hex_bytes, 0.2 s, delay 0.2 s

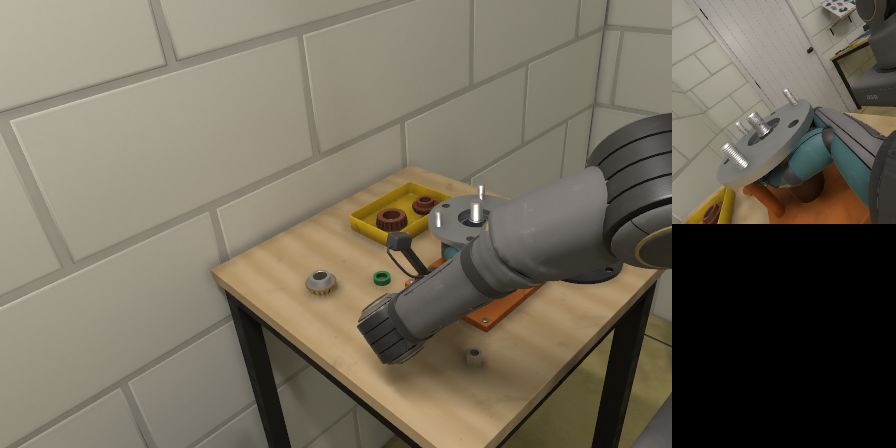R 143 423 629, 12 12 99, 99 -2 -12, 62, tips 13 4 105, 20 79 105, 5 79 105. Base. Camera 504, -6 51 86, 99 12 0

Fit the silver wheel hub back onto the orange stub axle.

7CC8057FD80080080069B8008008008008008007F3808808800800800
